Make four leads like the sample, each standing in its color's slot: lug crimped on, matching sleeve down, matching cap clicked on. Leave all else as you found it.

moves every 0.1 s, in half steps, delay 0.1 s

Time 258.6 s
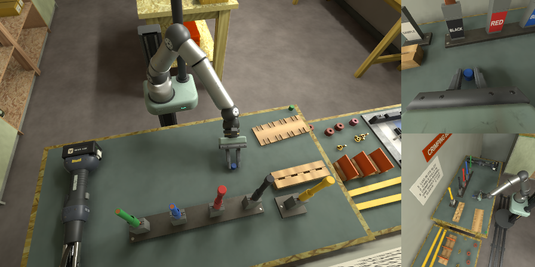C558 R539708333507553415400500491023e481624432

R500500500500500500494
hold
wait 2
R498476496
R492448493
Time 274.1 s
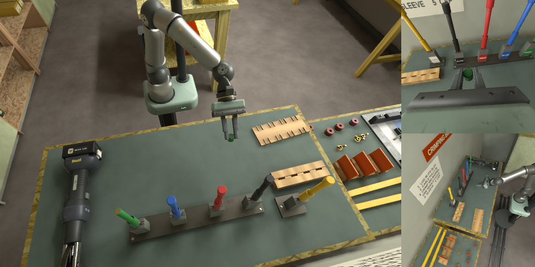C558 R526657335512553416401500485022e457611449

R423466437498504499500
R422464436
R422464436
R422464436499502502500
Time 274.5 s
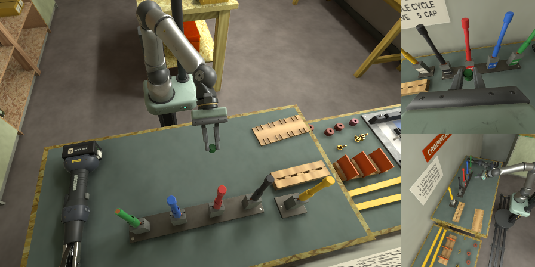C558 R509649321511553416401500487022e454611447

R423462437
R423460437
R423458437
R423460437500502500500e473514454
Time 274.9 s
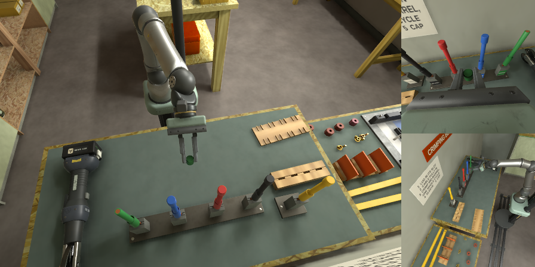C558 R489639304510553416401499488022e451613439

R423462437
R422464436498502499500
R422466436
R420472435500502500500
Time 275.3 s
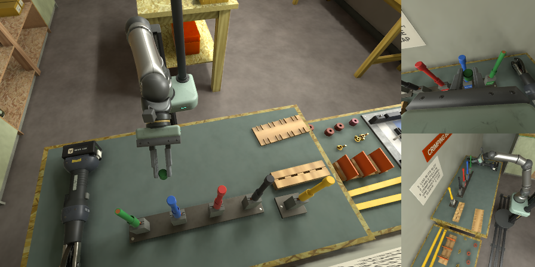C558 R474632292509553415401500489022e445618427

R419480432
R423490434
R427498439498502499500
R444502453
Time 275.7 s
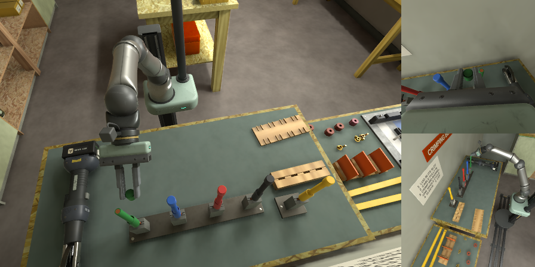C558 R455629276508553416400500490022e440628411

R463506469500502500500
R481504484
R494502494
hold
